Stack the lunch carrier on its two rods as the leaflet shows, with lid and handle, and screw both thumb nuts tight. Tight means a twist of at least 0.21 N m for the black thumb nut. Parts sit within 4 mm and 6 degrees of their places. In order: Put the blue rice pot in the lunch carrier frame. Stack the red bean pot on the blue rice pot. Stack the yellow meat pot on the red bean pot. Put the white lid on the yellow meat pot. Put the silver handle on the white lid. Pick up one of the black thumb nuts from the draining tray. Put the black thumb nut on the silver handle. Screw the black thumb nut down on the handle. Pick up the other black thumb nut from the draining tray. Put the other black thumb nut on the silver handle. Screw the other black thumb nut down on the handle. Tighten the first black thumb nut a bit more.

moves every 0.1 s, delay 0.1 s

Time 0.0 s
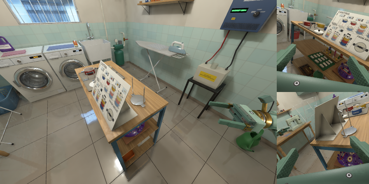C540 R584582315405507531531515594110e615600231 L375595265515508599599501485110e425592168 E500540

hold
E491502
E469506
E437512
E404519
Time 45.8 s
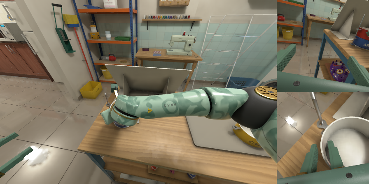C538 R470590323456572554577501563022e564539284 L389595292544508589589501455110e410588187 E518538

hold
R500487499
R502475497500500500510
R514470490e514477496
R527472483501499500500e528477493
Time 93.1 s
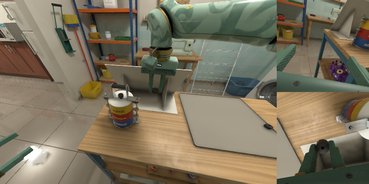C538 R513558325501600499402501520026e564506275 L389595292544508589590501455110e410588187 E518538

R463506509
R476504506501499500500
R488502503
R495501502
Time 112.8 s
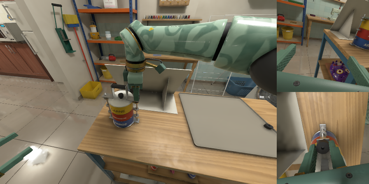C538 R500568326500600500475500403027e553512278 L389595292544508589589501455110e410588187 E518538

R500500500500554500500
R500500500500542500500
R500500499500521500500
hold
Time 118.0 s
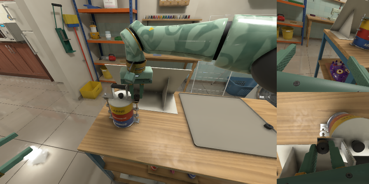C538 R500568326500600500401500514025e553511278 L389595292544508589589501455110e410588187 E518538

R500500499500554500500
R500500500500554500500
R500500500500555500500
R500500500500555500500
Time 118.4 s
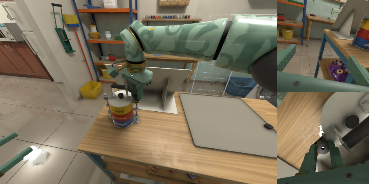C538 R500568326500600500442500581025e553512278 L389595292544508589589501455110e410588187 E518538

R500500500500555500500
R500500500500555500500
R500500500500554499500
R500500500500554499500
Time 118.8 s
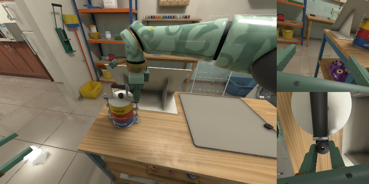C538 R500568326500600500511500599025e553512278 L389595292544508589589501455110e410588187 E518538

R500500500501555500500
R500500500501555500500
R500500500501555500500
R500500500500555499500
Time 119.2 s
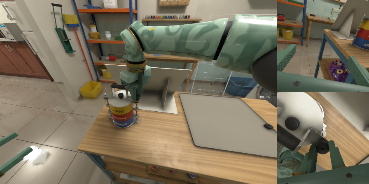C538 R500568326500600500580500560025e553511278 L389595292544508589589501455110e410588187 E518538

R500500500500555499500
R500500500500555499500
R500500500501554499500
R500500500501554499500
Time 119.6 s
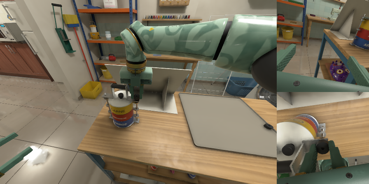C538 R500568326500600500596500472025e553511278 L389595292544508589589501455110e410588187 E518538

R500500500500555500500
R500500500500555500500e502505502
R500500500500555500500
R500500500500555500500
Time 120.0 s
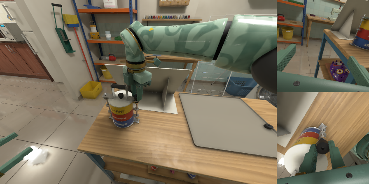C538 R500568326501600500554500416025e553512278 L389595292544508589589501455110e410588187 E518538

R500500500500555500500
R500500500500554500500
R500500500501554500500
R500500500501555500500
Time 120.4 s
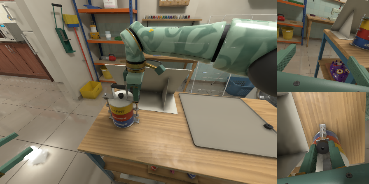C538 R500568326500600500466500406025e554513278 L389595292544508589589501455110e410588187 E518538

R500500500500551500500
R500500500500532500500
hold
R500500500500502499500
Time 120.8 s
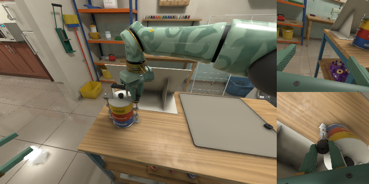C538 R500568326500600500420500440025e554513278 L389595292544508589589501455110e410588187 E518538

hold
hold
R500500500501500500510
R500500500501500500509
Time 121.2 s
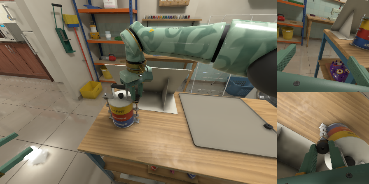C538 R500568326500600499419500442025e553513279 L389595292544508589589501455110e410588187 E518538

hold
hold
hold
hold
R501488499
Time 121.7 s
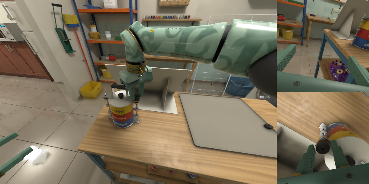C538 R500568326500600500419500442034e554513278 L389595292544508589589501455110e410588187 E518538

R505477499500500500508
R520475498
R536482496500499500500
R548493496499493500500
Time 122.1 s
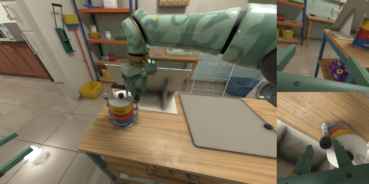C538 R506560325500600501419501442042e561507276 L389595292544508589589501455110e411588187 E518538

R552503496499488500500
R553507496500484499500
R553507495500482499500
R553506495499482500500
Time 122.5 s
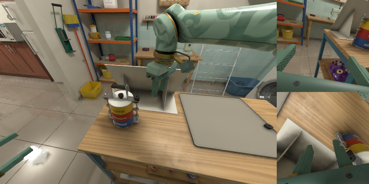C538 R528561323500600501432501427042e581507271 L389595292544508589589501455110e410588187 E518538

R554507495499483500500
R554508496500485499500
R553507495500486499500
R553506495500487499500
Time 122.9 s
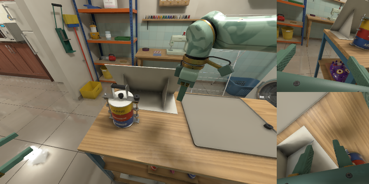C538 R551565321500600501451500413042e597508263 L389595292544508589589501455110e410588187 E518538

R553506496500489500500
R553507496499490500500
R553507495499490499500
R553506495500491499500
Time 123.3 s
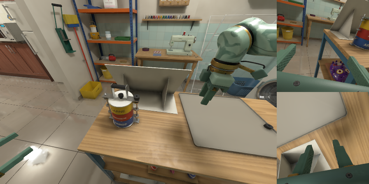C538 R574568319499600500467500406042e609511255 L389595292544508589589501455110e410588187 E518538

R553506495500492499500
R553507496500493499500
R552507496500494499500
R552507495500495500500e512504485
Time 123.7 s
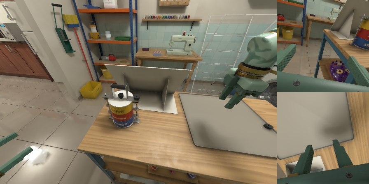C538 R597571317500600500479500402042e617514247 L389595292544508589589501455110e410588187 E518538

R553508495500495500500
R552509495500495499500
R552512495500495499500
R551514496500495499500
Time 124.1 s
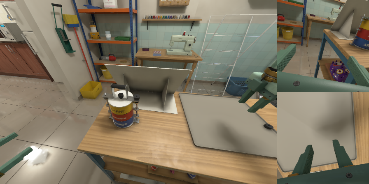C538 R619575315499600500486500401042e621517243 L389595292544508589589501455110e410588187 E518538

R550517496500495499500
R549520496500496499500
R548521496500497500500
R546522497500497500500
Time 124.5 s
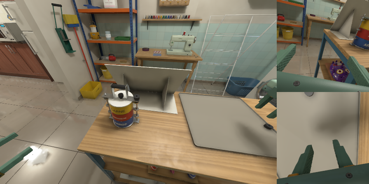C538 R638581313499600500493500400042e622522243 L389595292544508589589501455110e410588187 E518538

R542522497
R533519498501499499500
R523513499501499499500
R512506500
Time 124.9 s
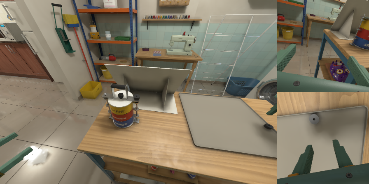C538 R658591311499600500496500400042e620532250 L389595292544508589589501455110e410588187 E518538

hold
R500500500500500499500
hold
hold
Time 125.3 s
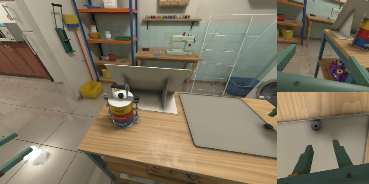C538 R660592312500600500496500400042e620533251 L389595292544508589589501455110e410588187 E518538

R501499499
R503499496 B501501502
R506499489500501500500 B503502505
R509499482500502500500 B505503509
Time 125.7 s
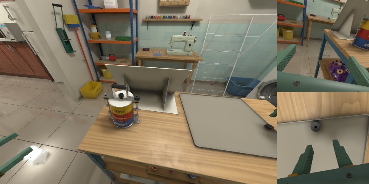C538 R661592310500600501496501400042e620533250 L389595292544508589589501455110e410588187 E518538

R512499476500503500500 B507505513
R515499470500503500500 B509507516
R516499465500504500500 B511507518
R517499462500504500500 B512508520
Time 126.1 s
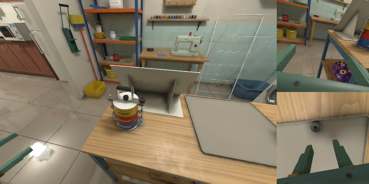C538 R667592297500600501491501400042e628530236 L389595292544508589589501455110e410588187 E518538

R519500459500504500500 B512509521
R517499458500504500500 B512509522
R516498459499505500500 B512508522
R516499461499504500500 B511508520
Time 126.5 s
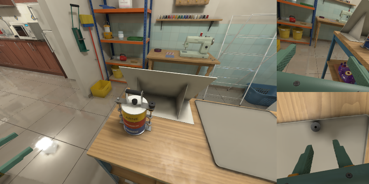C538 R674592279500600501484501401042e633531220 L389595292544508589589501455110e410588187 E518538

R514500464500503500500 B510507518
R510499468500503500500 B509506516
R508500474499503500500 B508505513
R506500482499502500500 B506504509
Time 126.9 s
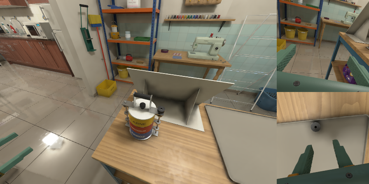C538 R679592267500600501481501402042e634532210 L389595292544508589589501455110e410588187 E518538

R504499490 B503503506
R502499495
hold
hold
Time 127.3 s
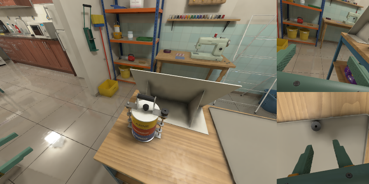C538 R680592263500600500479500402042e634533207 L389595292544508589589501455110e410588187 E518538

hold
hold
R505507501
R512516502
R516523503e500513519
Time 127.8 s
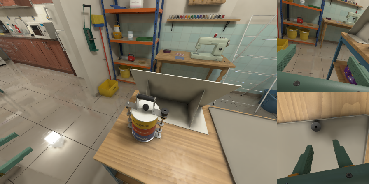C538 R681593263500600500479500402042e634533208 L389595292544508589589501455110e410588187 E518538

R517525503501500501500e500517522
R513525502
R508522502
R503519501
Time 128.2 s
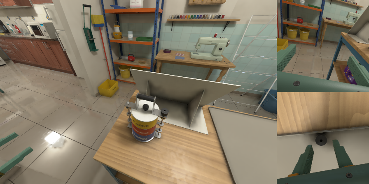C538 R688603264499600501479500402042e634539217 L389595292544508589589501455110e410588187 E518538

R501516500
R500510499
R500503499
hold
